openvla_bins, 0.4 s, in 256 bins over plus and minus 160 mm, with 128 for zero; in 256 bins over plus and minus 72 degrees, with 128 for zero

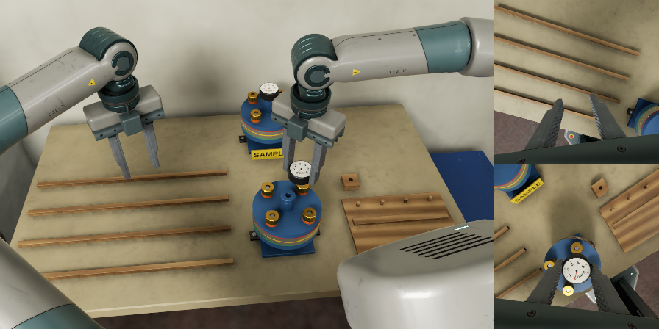R 111 12 869, 1 68 73, 80 44 -42, 51. L -217 3 861, 1 69 73, 86 -37 34, 50. Camera 1688, -1 -69 -73

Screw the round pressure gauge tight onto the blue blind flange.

121 137 129 128 128 128 82 128 128 128 128 128 128 100
